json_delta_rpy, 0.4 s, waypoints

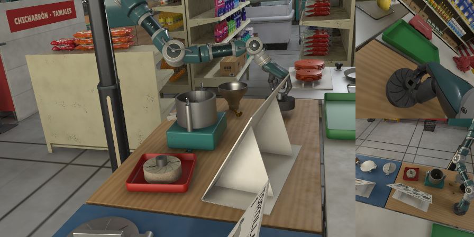R 661 -395 100, -1 0 -100, 87 -49 -1, 23, tips 14 27 124, 25 69 126, 6 61 124, -10 40 60, -21 40 54. Base. Camera 200 -1845 588, 2 93 -36, 99 -6 -9

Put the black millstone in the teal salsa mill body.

{"arm": {"position": {"x": -76.8, "y": -14.9, "z": 98.8}, "rotation": {"roll": -0.2, "pitch": -0.1, "yaw": -7.1}, "grip": 0.00, "thumb": {"thumb_x": 5.2, "thumb_y": 35.2, "thumb_z": -15.6}, "index": {"index_x": -4.4, "index_y": -25.5, "index_z": -9.0}, "middle": {"middle_x": -0.5, "middle_y": -10.9, "middle_z": -5.6}, "ring": {"ring_x": 0.0, "ring_y": 1.1, "ring_z": -2.8}, "little": {"little_x": 0.0, "little_y": 0.6, "little_z": -2.3}}}
